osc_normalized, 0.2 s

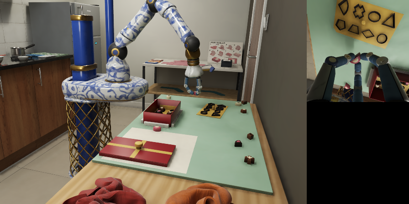R 529 -68 105, 11 16 -98, -37 -91 -19, 17, tips 0 -17 147, 14 8 146, -14 8 146. Base. Camera 670 -1344 424, -27 92 -29, 96 28 2

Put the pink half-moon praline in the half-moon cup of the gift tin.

[-0.209, -0.226, 0.001, 0.042, -0.032, -0.448, 0.97, 0.000, 0.000, 0.000, 0.000, 0.000, 0.000, 0.000, 0.000, 0.000, 0.000, 0.000, 0.000]
